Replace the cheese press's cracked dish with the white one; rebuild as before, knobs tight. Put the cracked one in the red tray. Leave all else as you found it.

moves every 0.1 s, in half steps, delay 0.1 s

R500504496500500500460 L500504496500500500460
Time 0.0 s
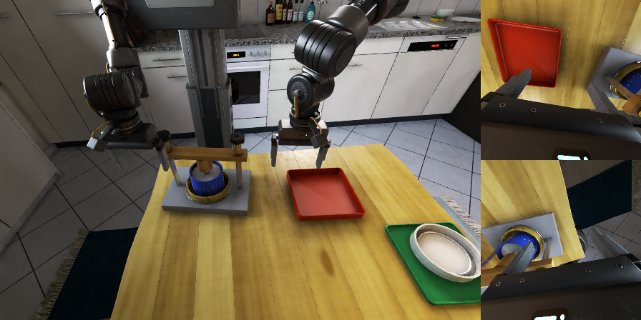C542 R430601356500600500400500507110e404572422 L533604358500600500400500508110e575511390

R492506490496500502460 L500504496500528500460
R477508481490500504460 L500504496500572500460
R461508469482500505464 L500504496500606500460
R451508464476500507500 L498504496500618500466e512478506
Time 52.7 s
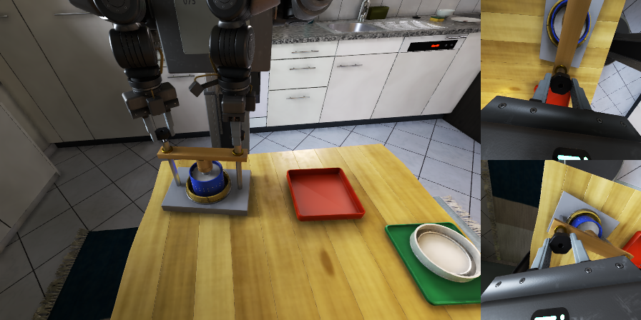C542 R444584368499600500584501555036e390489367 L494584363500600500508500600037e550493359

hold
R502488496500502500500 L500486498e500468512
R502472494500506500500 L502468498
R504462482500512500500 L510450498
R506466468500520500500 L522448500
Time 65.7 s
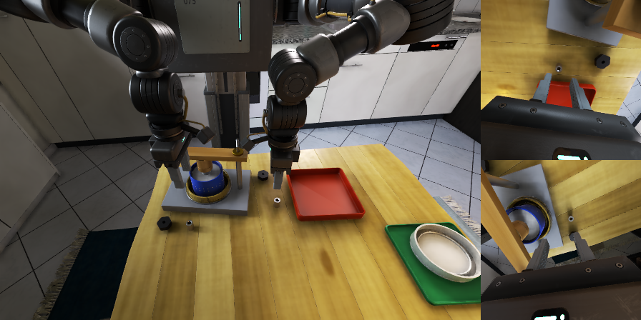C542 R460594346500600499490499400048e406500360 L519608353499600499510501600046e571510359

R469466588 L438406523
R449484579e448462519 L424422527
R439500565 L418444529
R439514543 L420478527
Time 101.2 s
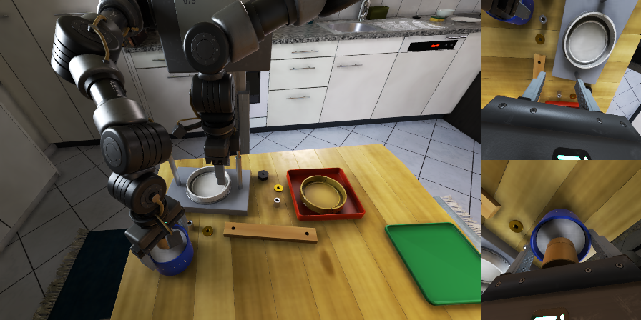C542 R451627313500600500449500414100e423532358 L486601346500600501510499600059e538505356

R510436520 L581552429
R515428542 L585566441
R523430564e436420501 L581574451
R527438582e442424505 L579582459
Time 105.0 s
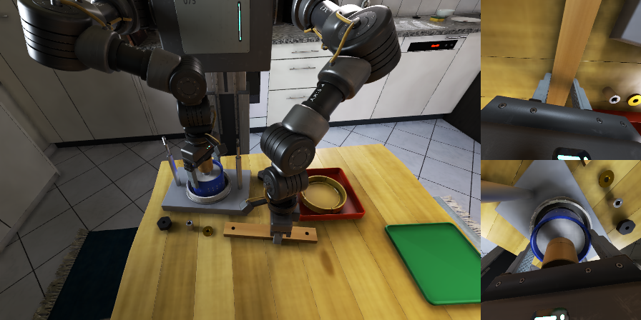C542 R469619366500600500449500414100e415523357 L519640327500600500510500600038e555533355

hold
hold
R500500496
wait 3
R502504498500500500511
hold
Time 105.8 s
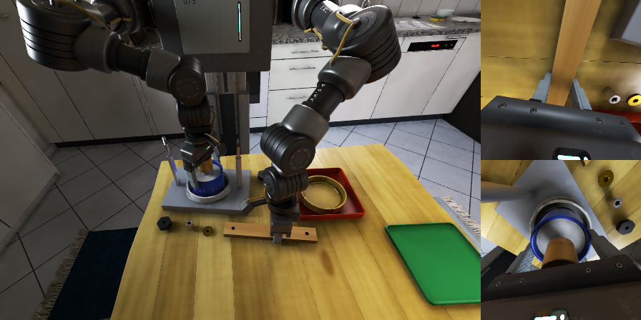C542 R469619366500600500449500414100e415523357 L519640327500600500510500600038e555533355

hold
hold
hold
R500496498 L500494496
R500486498 L498478496
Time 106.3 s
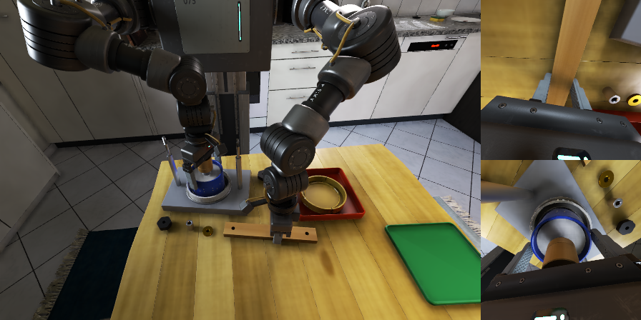C542 R469619366500600500449500414110e415523357 L519640327500600500510500600038e555533355

R500470498 L492454502
R498460500 L482432510
R486450502 L470416520502500500500
R470446506 L458408523
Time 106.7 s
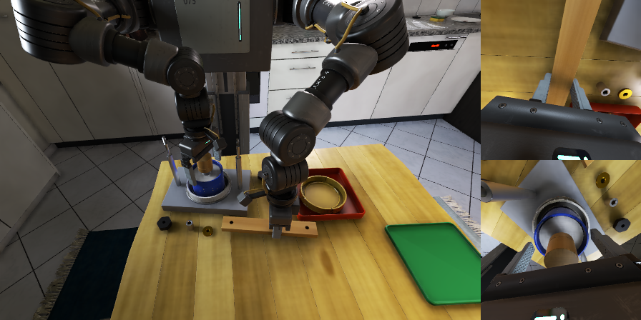C542 R469614366500600500449500414110e414519357 L518631328500600499510501600038e556526355

R452446509 L452406529e498418504
R438452513 L448408533e492418506
R428460513e440434515 L446410535e490418510
R420470511e436430521 L445412537e486424512
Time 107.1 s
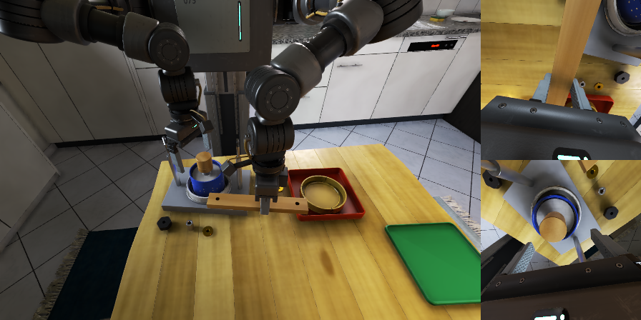C542 R459602368501600500449500414110e401508359 L508610335500600500510500600038e554510355

R416480509e430444523 L443414541e480426514
R414492507 L441418543e476428514
R414504503 L437422545e470430516
R412514501 L435424549e466434518
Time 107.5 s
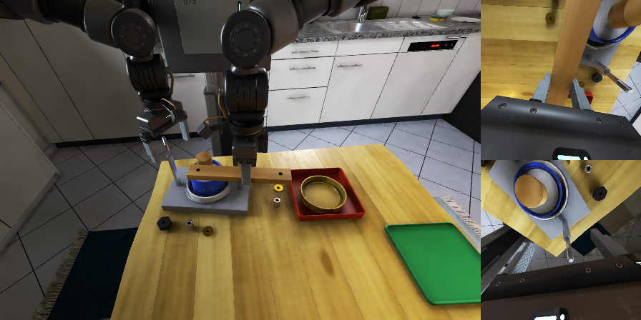C542 R442598371500600500449500414110e385503364 L496593344500600500510500600038e548498357

R414526497 L431432555e458438519
R418534493 L429438559
R424544491 L431458559
R428552487 L437476557
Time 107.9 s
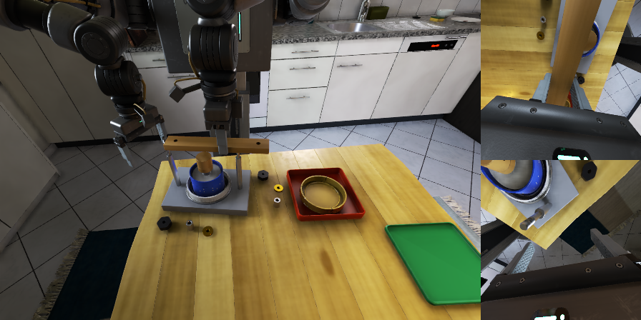C542 R425602371501600500449500414110e370508369 L483579355500600500510500600038e539489360

R438556485e442542527 L449504547
R450552483 L466524534
R464544484 L480532518
R478532488 L492528508
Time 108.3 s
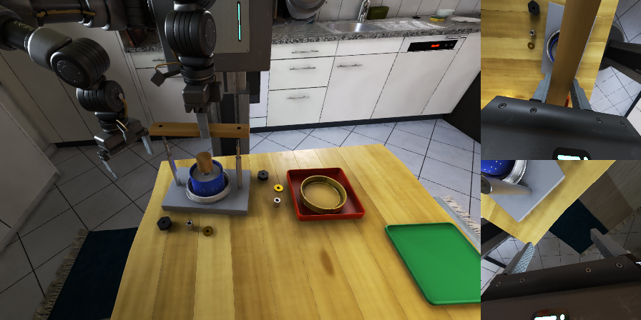C542 R414612369501600500449501414110e360516373 L474580364500600500510500600038e531491360

R490520492 L498518500
R496510496 L500510498
hold
hold
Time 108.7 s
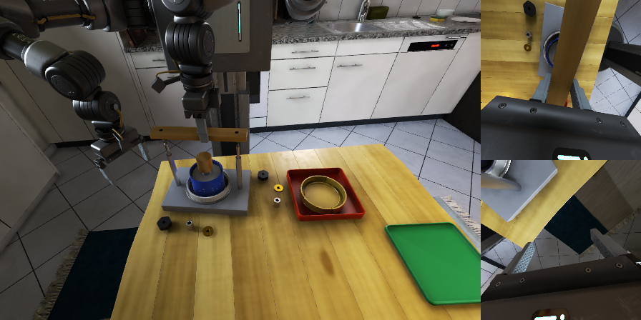C542 R412615368500600500449500414110e359518374 L474582365500600500510500600038e531492360

hold
L500504496
L500508496
L500512498
L500514498
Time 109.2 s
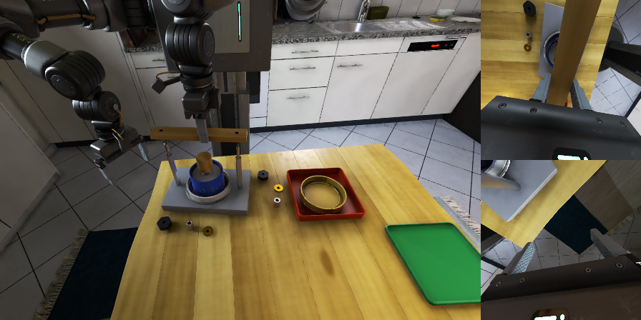C542 R412615368500600500449500414110e359518374 L474583365500600500510500600038e531493360

L500514498
L500514496
L500514496
L498516496
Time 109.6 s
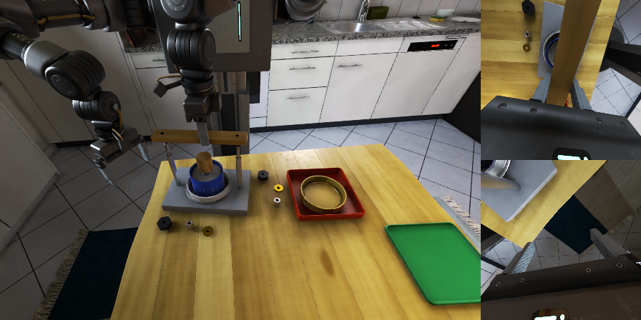C542 R412615368500600500449500414110e359518374 L474585365500600500510500600038e530495359

L498516498
L498516498
L500514498
L500514496
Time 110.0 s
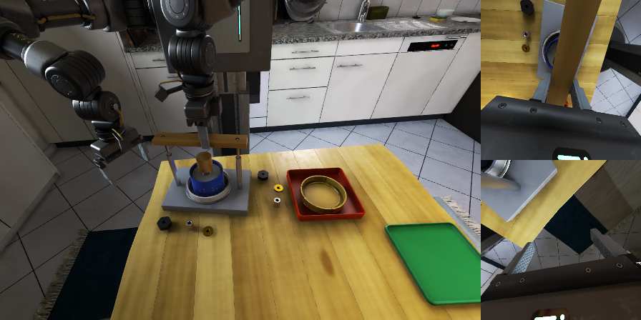C542 R412615368500600500449500414110e359518374 L474588365500600500510500600038e530497358

L500514496
L498514496
L498514498
L498514498
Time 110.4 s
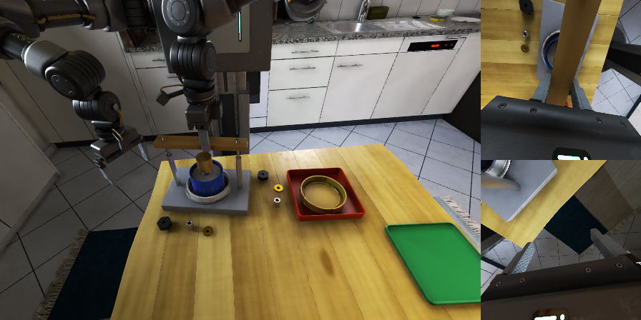C542 R412615368500600500449500414110e359518374 L474590365500600500510500600038e530498358

L500516498
L500516496e492492504
L500516496
L500514496
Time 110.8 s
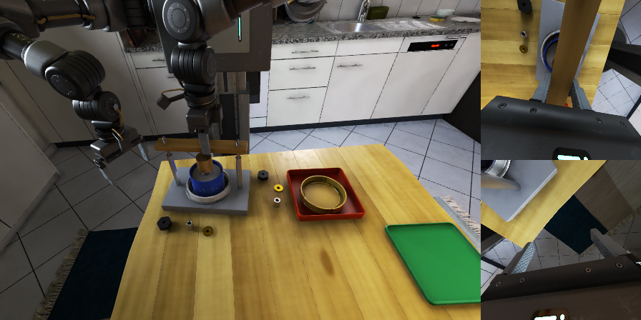C542 R412615368500600500449500414110e359518374 L474593365500600500510500600038e529500358

L498514498
L500514496
L500514496
L500514496
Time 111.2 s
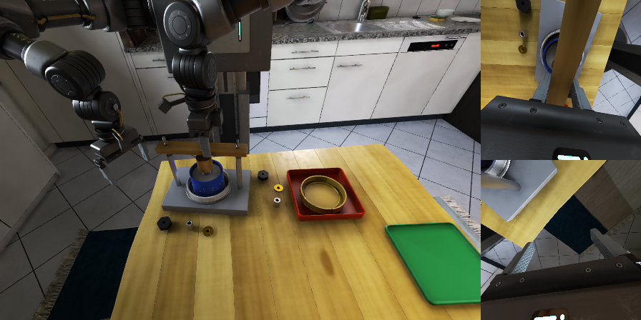C542 R412615368500600500449500414110e359518374 L474595365500600500510500600038e529501357

L498514498
L498516498
L498516498
L500514496
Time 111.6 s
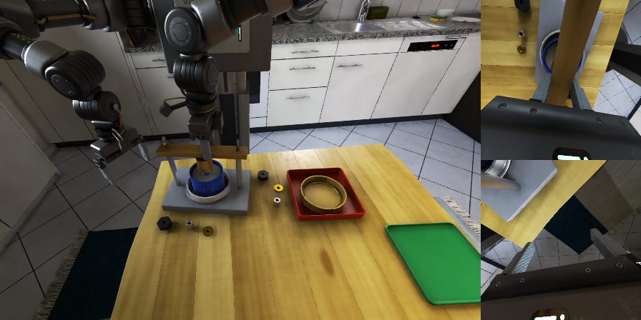C542 R412615368500600500449500414110e359518374 L474597365500600500510500600038e528503357

L500512498
hold
L498506498
hold
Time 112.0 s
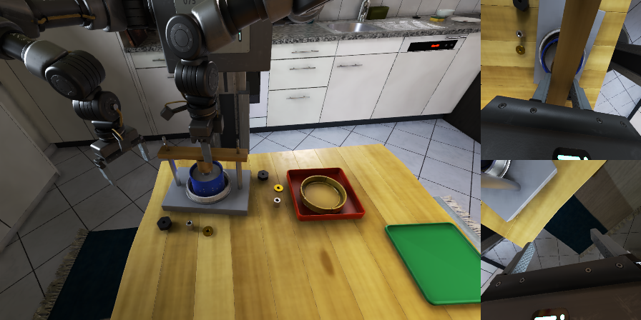C542 R412615368500600500449500414110e359518374 L474599365500600500510500600038e528504357

hold
L500502496
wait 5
L498504498500500500517
hold
hold
hold
hold
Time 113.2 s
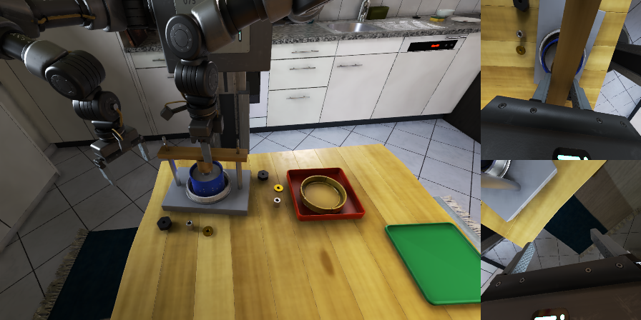C542 R412615368500600500449500414110e359518374 L474599365500600500510500600038e528504357

hold
hold
hold
R502502494500500500460 L500498496
R506498484500498500460 L500484496
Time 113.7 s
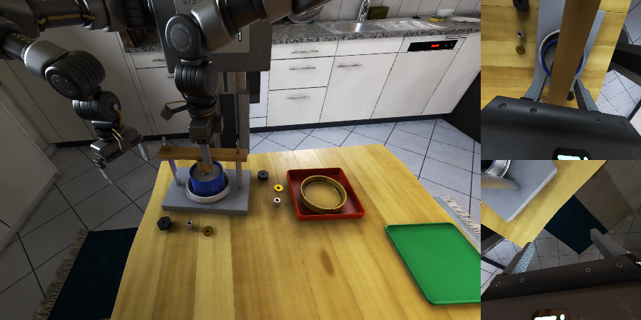C542 R412615368500600500449500414110e359518374 L474599365500600500510500600055e528504357

R514494470500494500460 L504464496
R527488454500492500460 L516446494
R541488441500488500468 L536438492
R555488433500486500500 L560440489
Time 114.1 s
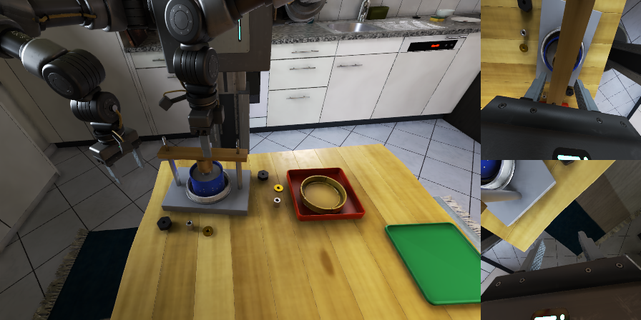C542 R416613360501600500453500412051e365516371 L477589365500600500510500599055e533497358

R565494431500486500500 L584452485500500500494
R571498431500486500500 L600470485e602460513
R575504435500486500500 L606492489e602472515
R577510441500486500500 L604520493
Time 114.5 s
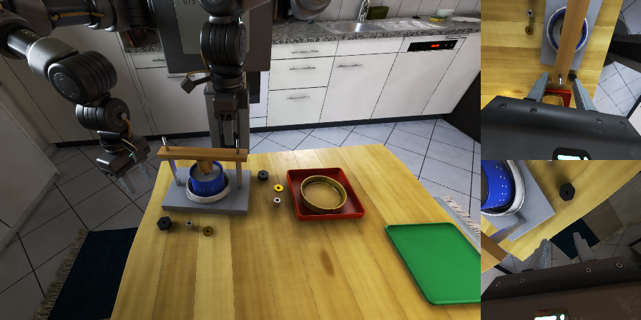C542 R429611347501600500462500407048e379516364 L495582363500600499510501599049e552491360

R581514447500484500500e580492475 L598542497
R581520451500484500500 L590564501
R583526455500486500500 L578578503
R583530459500486500500 L564588505
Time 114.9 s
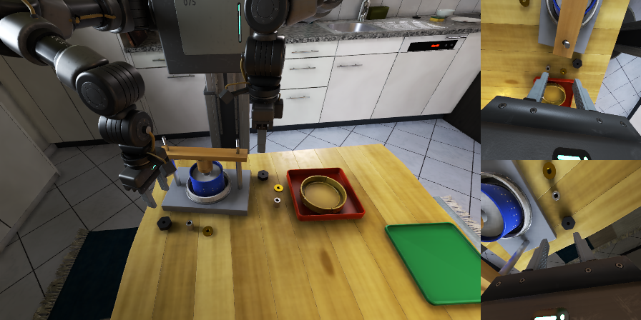C542 R445614338500600501472501404048e397518359 L513593363500600500510500599049e568500360

R583536463498486500500 L554598507e538560499
R582542467498484500500 L544606509e530566496
R580548471500484500500 L536608508e522574498
R574552477500486500500 L526608510e516578498
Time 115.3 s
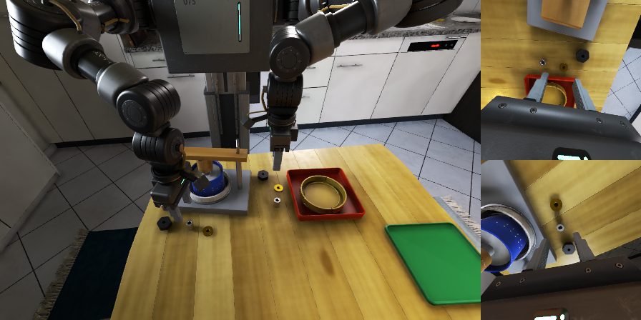C542 R461621332500600500482500402048e416524357 L523612366500600500510500599049e575515360

R564556481500488500500 L518604510e508572498
R544550485498490500500 L510588506
R526546490500492500500 L506574504
R510532494 L502546500
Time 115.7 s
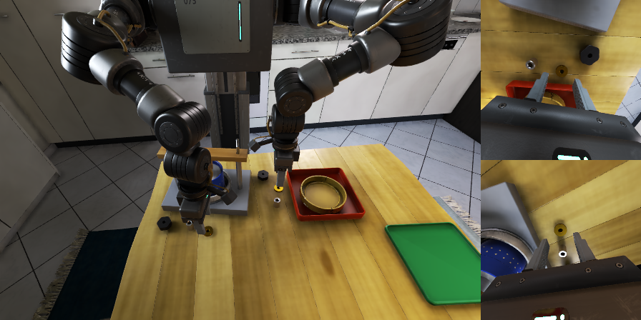C542 R471631330500600500489500401048e428532359 L525630368500600500510500599049e576529360

R504524496 L500530498
hold
hold
hold
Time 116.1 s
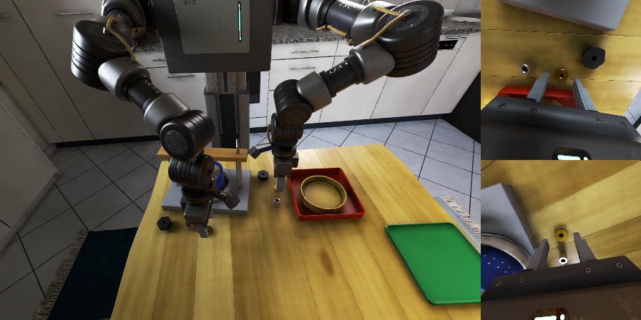C542 R471633330500600500490500401048e429534359 L525633368500600500510500599049e576532360

hold
L500504498
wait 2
R500514494 L500516498
R500522494 L500530498
R500530496 L500538498
R502530496 L500536496
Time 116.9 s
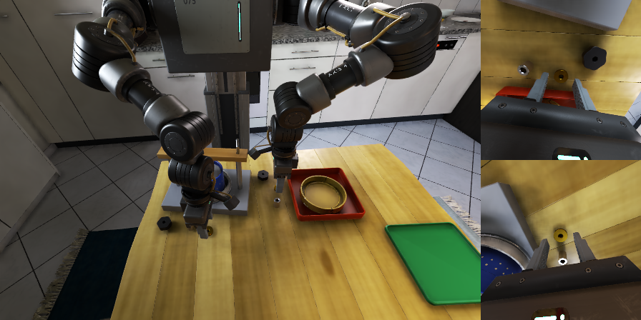C542 R471635330500600500490500401048e430536360 L525636368500600500510500599049e575535360

R502530496 L500524498
R502524496
R500518496
hold
